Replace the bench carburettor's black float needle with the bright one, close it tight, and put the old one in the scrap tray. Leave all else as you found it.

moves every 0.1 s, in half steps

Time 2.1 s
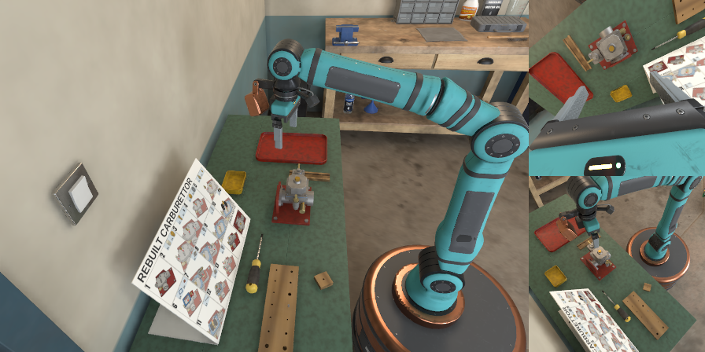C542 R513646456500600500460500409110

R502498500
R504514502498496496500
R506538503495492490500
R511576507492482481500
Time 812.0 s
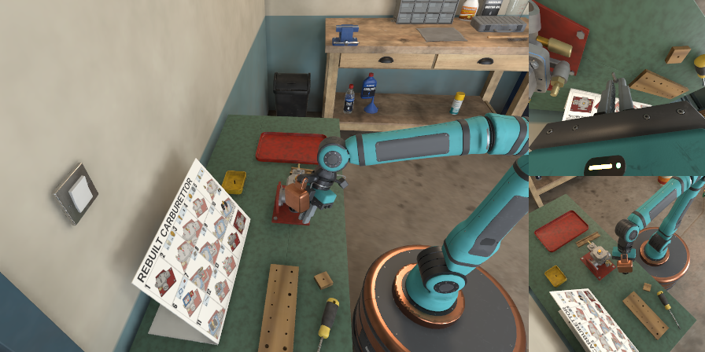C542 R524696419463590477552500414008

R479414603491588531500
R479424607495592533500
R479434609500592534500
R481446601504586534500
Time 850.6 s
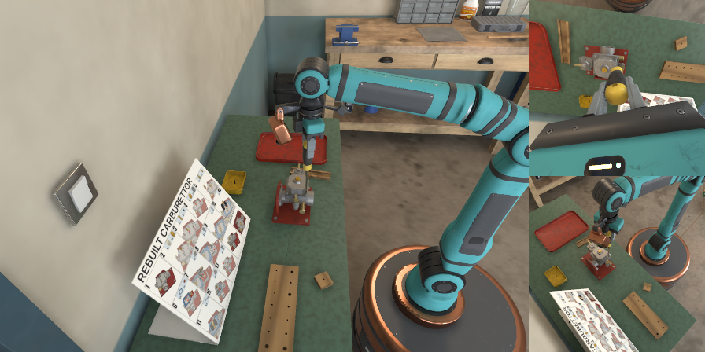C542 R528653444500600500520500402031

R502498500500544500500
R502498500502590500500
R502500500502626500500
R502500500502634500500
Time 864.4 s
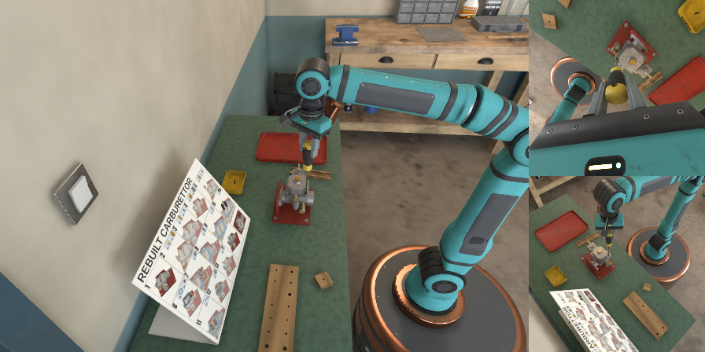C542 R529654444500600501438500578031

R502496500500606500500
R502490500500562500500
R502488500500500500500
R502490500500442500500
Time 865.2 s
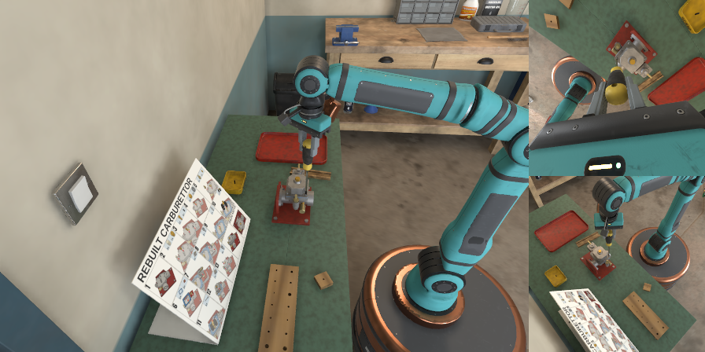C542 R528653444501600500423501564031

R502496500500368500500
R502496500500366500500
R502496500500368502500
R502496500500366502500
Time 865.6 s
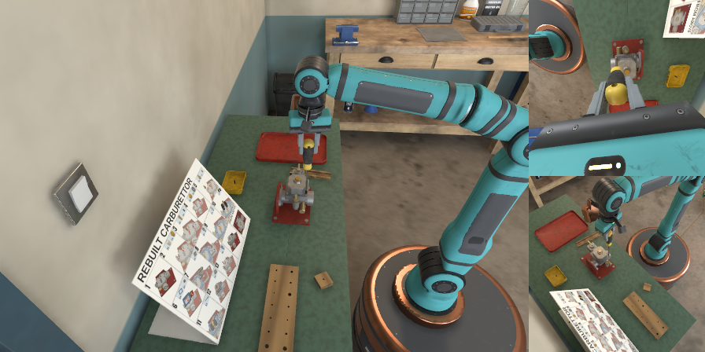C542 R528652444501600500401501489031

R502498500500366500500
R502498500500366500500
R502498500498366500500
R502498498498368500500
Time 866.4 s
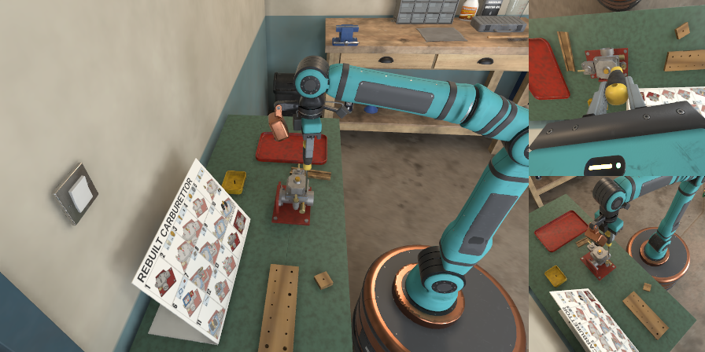C542 R528653443500600500503500400031

R502504500500458500500
R502506500
hold
hold
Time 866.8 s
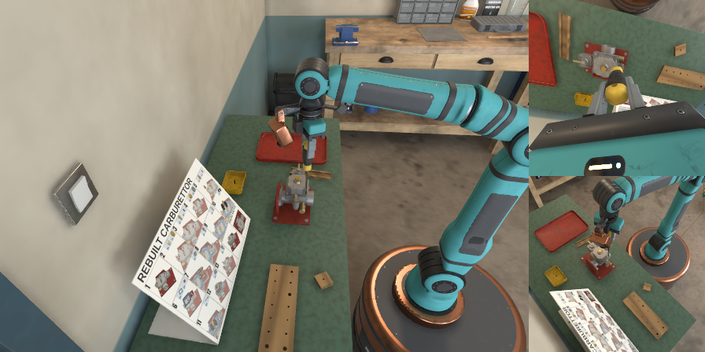C542 R528654443500600500528500404031

hold
R502500500500544500500
R502500500500590500500
R502500500500626500500
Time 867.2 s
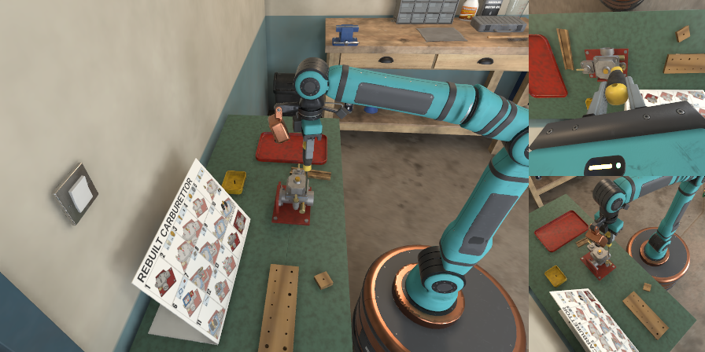C542 R528654444500600500497500400031

R502500500500634500500
R504500500500634500500
R504500500500634500500
R504500500500634500500
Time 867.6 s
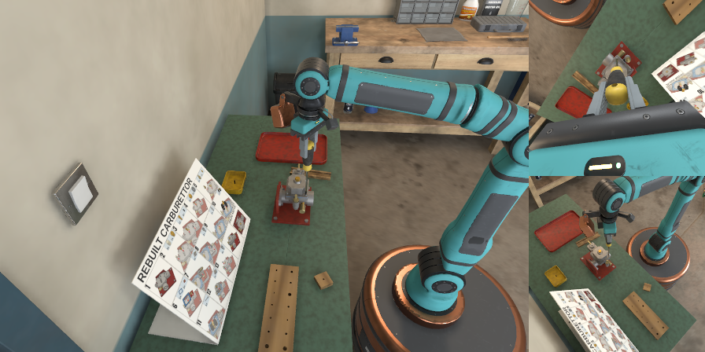C542 R528654444500600500426500433031

R502500500500634500500
R502500500500634500500
R502500498500634500500
R502500498500634500500
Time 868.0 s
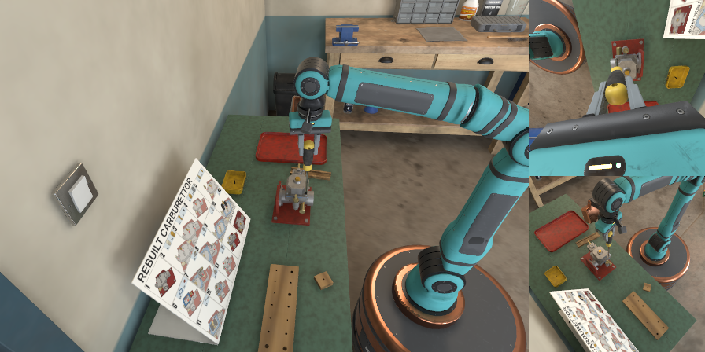C542 R528654444500600500400500498031

R502500498500634500500
R502500500500634500500
R502500500500634500500
R502500500500634502500
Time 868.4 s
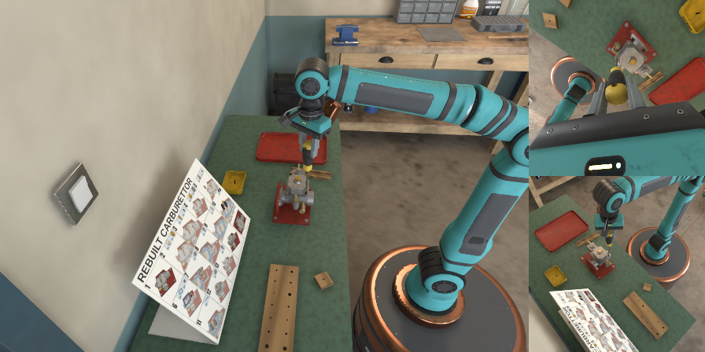C542 R529654444500600500437500578031

R502500498500634502500
R502498498500620500500
R502492500500580500500
R502488500500526500500
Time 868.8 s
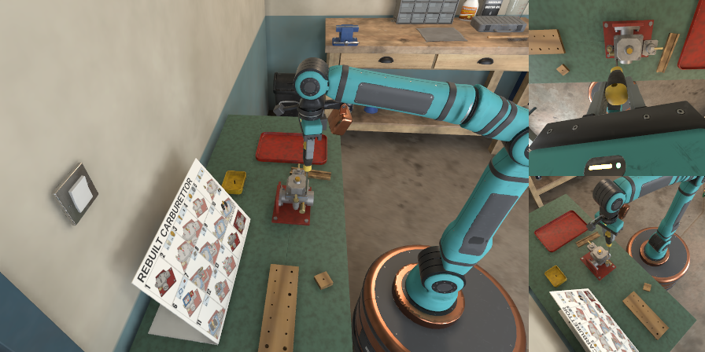C542 R528654443501600500496500600031

R504488500500464502500
R504492500500418502500
R502496500500386500500
R500498502500372500500
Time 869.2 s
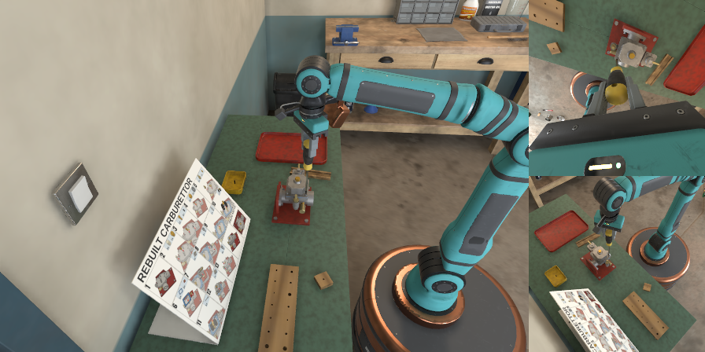C542 R529653443500600500459500591031

R500498500500368500500
R502498500500368500500
R504496500500368500500
R502496500500366500500
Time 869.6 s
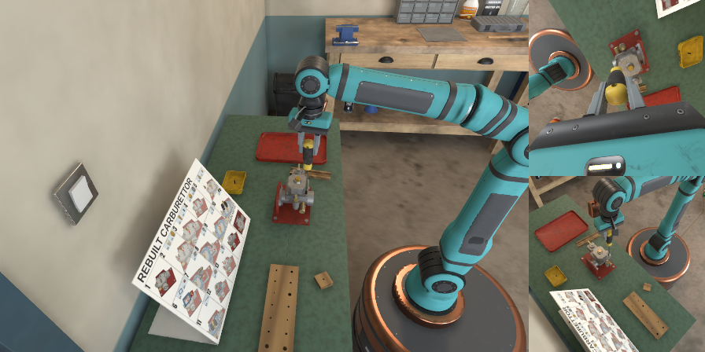C542 R529653444501600500403501525031

R502498500500366500500
R502498500500366500500
R502498500500366500500
R502496500500366500500
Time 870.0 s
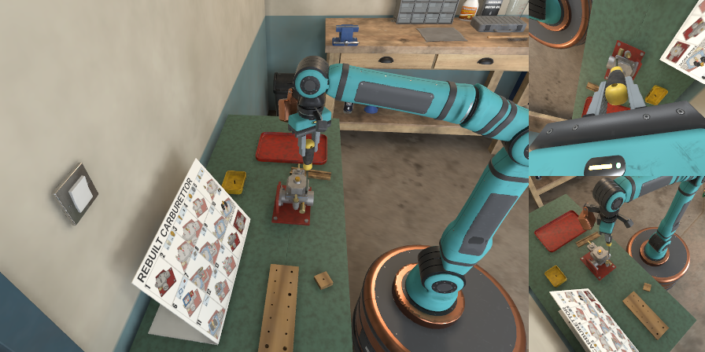C542 R528653444501600501411501455031

R502496500498368500500
R502498500498368500500
R502498500498370500500
R502498498500386500500
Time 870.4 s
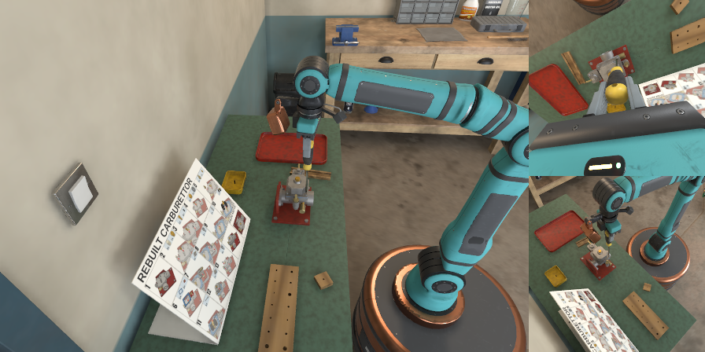C542 R528653444500600500479500402031

R502498498500410500500
R502502500500446500500
R502506500
hold
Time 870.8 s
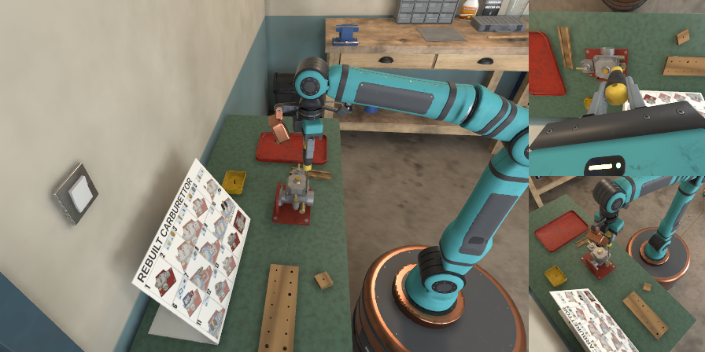C542 R528653443500600501511501401031

hold
hold
R502496500498500500500
R502492500
R502496500
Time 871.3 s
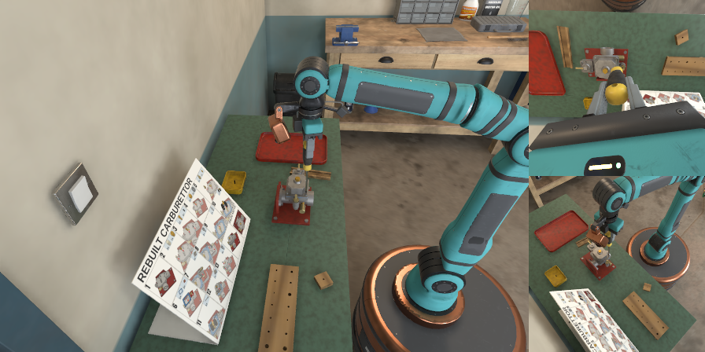C542 R528653443500600500511500401031

R502502500
hold
R502502500
hold
hold
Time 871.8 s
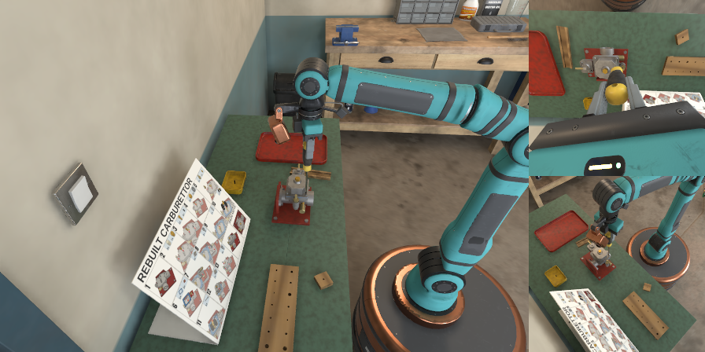C542 R528654443500600500511500401031

R502498500500540500500
R502498500502580500500
R502498500502610500500
R502498500502616500500
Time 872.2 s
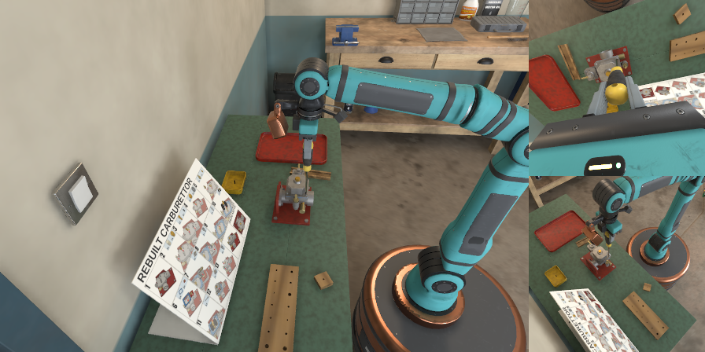C542 R528654443500600500474500403031

R504498500500618500500
R504498502500612500500
R504494500500580500500
R502490500500534500500
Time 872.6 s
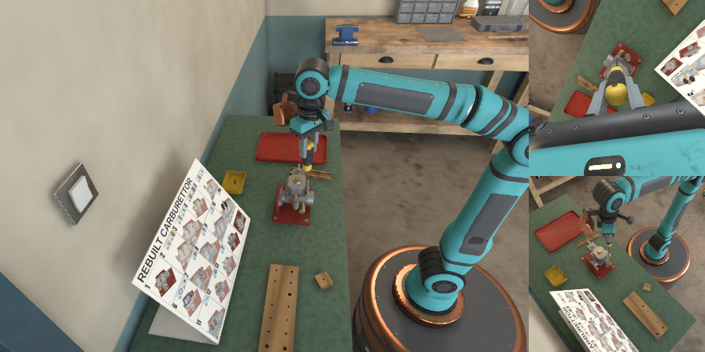C542 R528654444500600500421500439031

R502488500500474500500
R502490500500424500500
R502496500500390500500
R502498498500374500500
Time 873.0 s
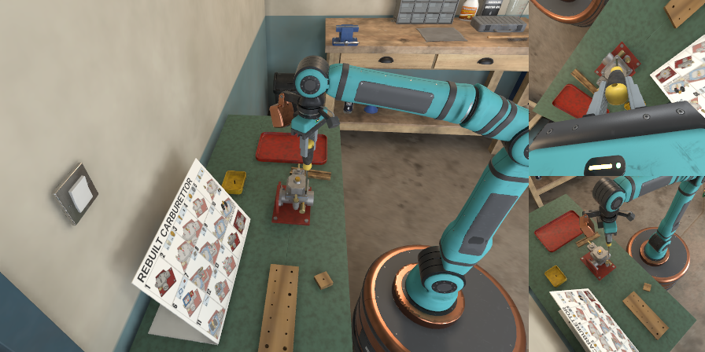C542 R528653444500600500444500417031

R502496498500370500500
R502496498500368500500
R502496500500368500500
R502498500498366500500
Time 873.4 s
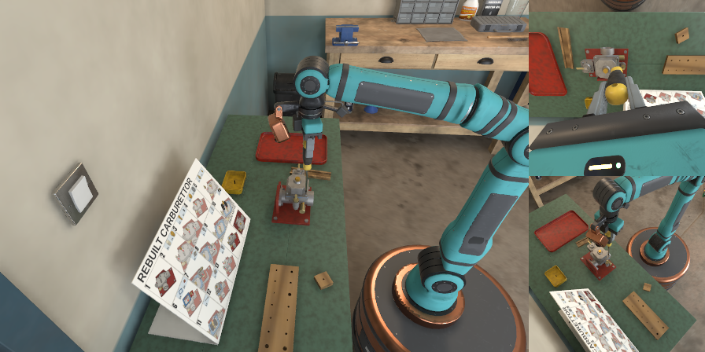C542 R528653443500600501509501400031

R502498500498366500500
R502498500498366500500
R504498500500366500500
R504498500500366498500
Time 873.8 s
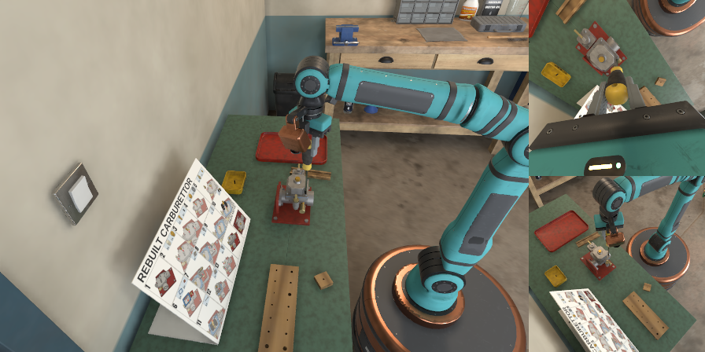C542 R528653443500600500584500446031

R504496500500366498500
R502496500500368498500
R502496500500368500500
R504498500500384500500
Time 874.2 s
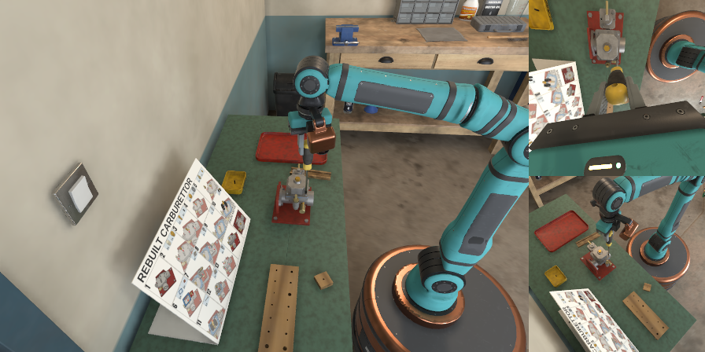C542 R528653443501600500597499524031

R504498500500404500500
R502502500500440500500
R502506500500470500500
hold
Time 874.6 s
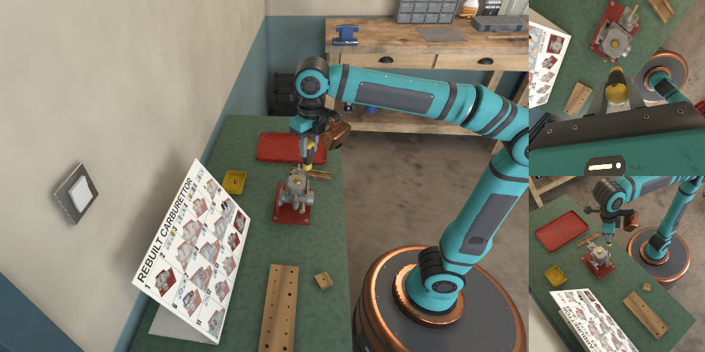C542 R528653443500600500577500563031

R502502500500498500500
hold
hold
hold
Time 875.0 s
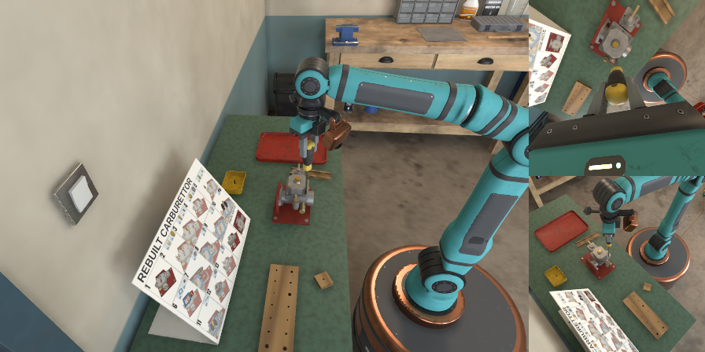C542 R528653443500600500577500564031

R504496500
R504492498
R504496498
R504502498
hold
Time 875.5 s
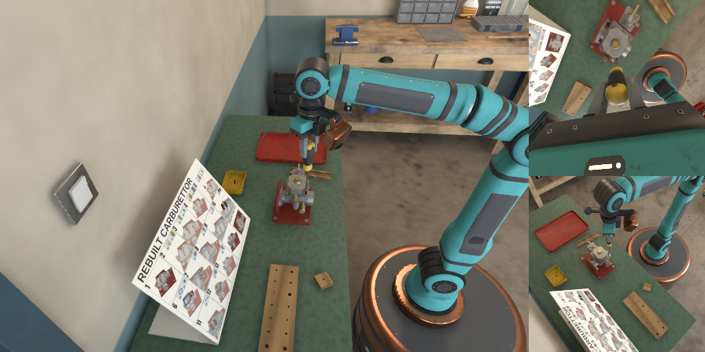C542 R529653443500600500577500564031

R502502500
hold
hold
R502496500
R502492500
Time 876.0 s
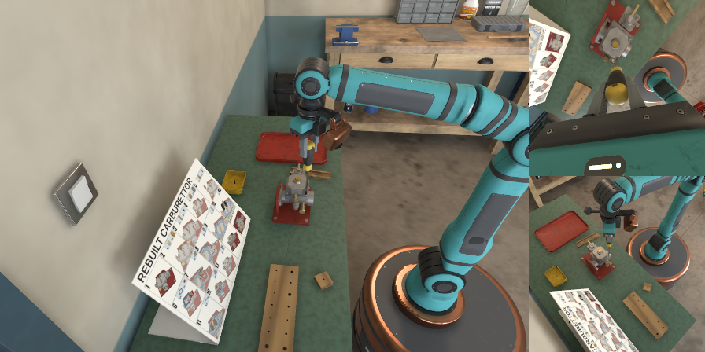C542 R529653443500600500577500564031

R502496500
R502502500
hold
hold
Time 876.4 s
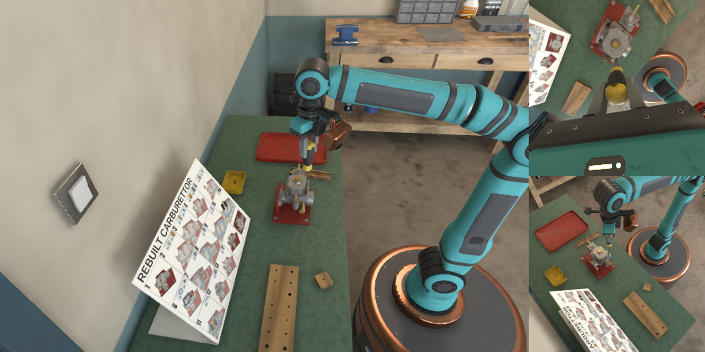C542 R529654443500600500577500564031

hold
hold
R502498500500544500500
R502500500500590500500
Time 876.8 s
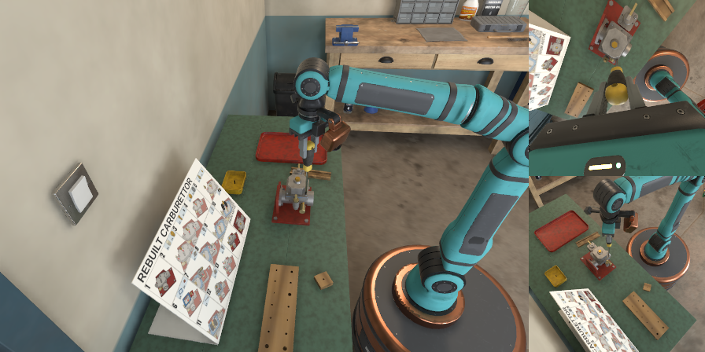C542 R528654443500600500584500554031

R502500500500626500500
R502500500500634500500
R502500500500634500500
R502500500500636500500
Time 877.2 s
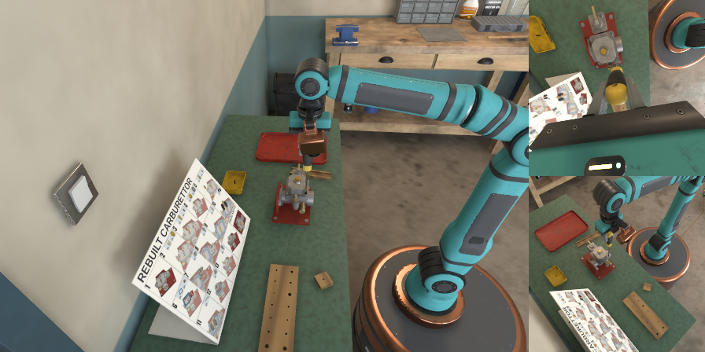C542 R528654443500600500598500478031

R502500500500636500500
R502500500500636500500
R502500500500636500500
R502500500500638500500
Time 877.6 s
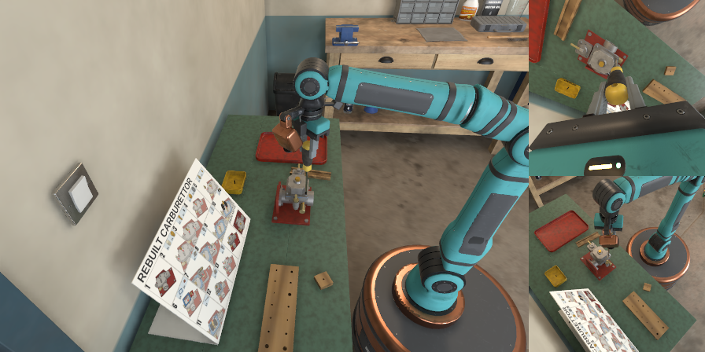C542 R528654443500600500552500414031

R502500500500638500500
R502500500500632500500
R502500500500594500500
hold
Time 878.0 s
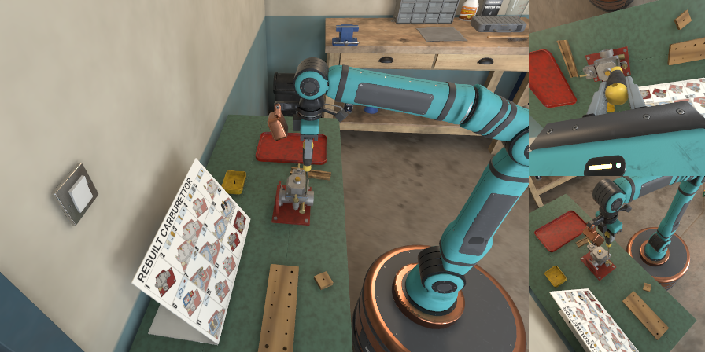C542 R528654443500600500487500401031

R504500500500518500500
hold
hold
R502498500500496500500
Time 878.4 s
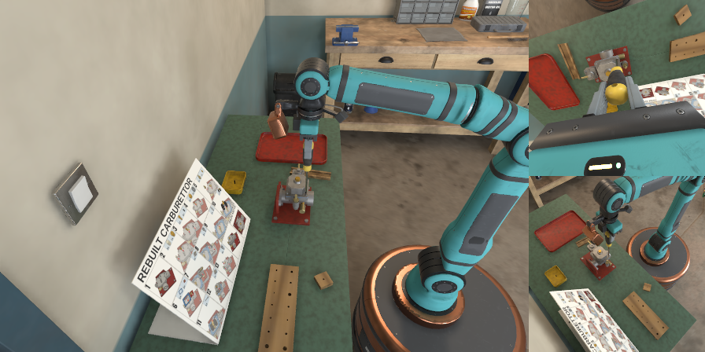C542 R528654443500600500484500401031

R502494500500488500500
R502486500
R502474500500492500500
R502456500500492500500
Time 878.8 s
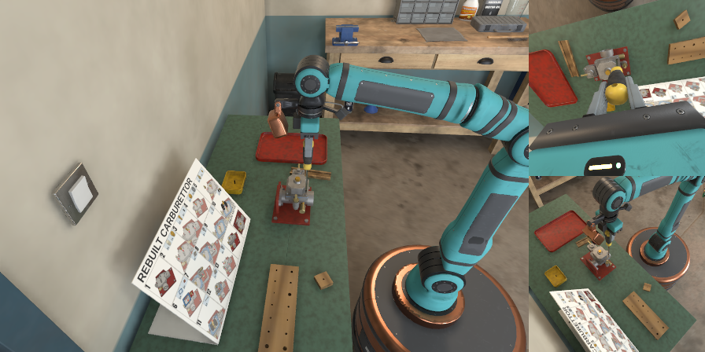C542 R528651443500600500490500401031

R500442502500486500500
R497442508500482500500
R492450517500480500500
R482470534500482500500
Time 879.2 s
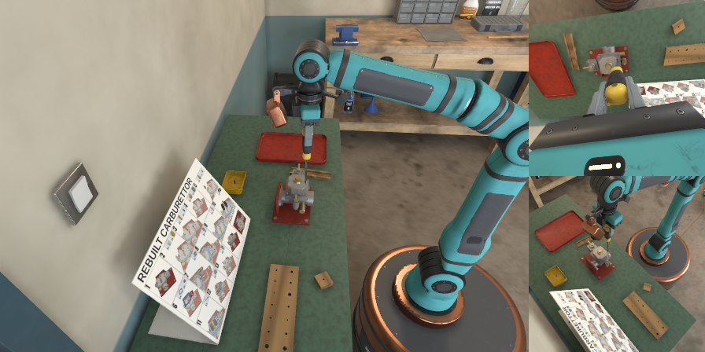C542 R527642445500600500500500400031

R471486547500482500500
R466496556500482500500
R466498558500480500500
R466496558500480500500
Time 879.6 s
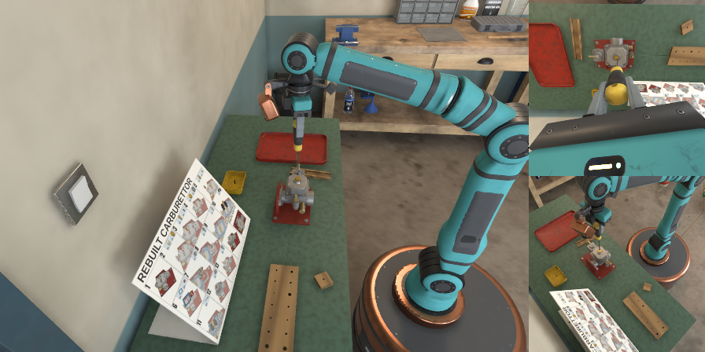C542 R521642455500600500512500401031

R468498556500482500500
R471508549500482500500
R478520539502482500500
R488538523502480500500
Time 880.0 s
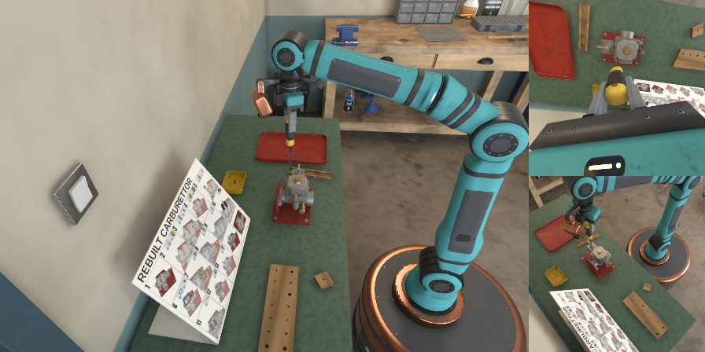C542 R516644463501600500523500403031

R497550508500482500500
R500544502500488500500
R502530500
R502512500
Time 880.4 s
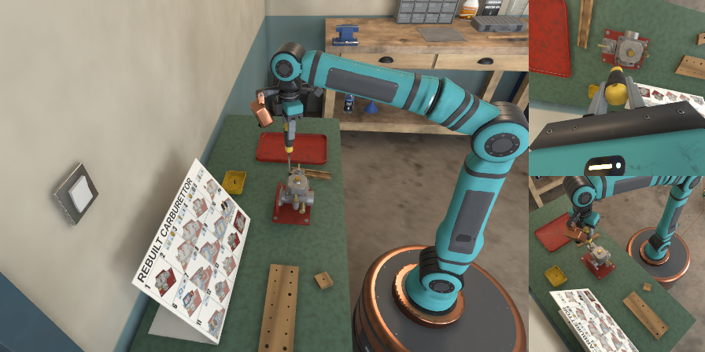C542 R515651464501600500529500404031

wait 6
R502498500
hold
hold
R502502500
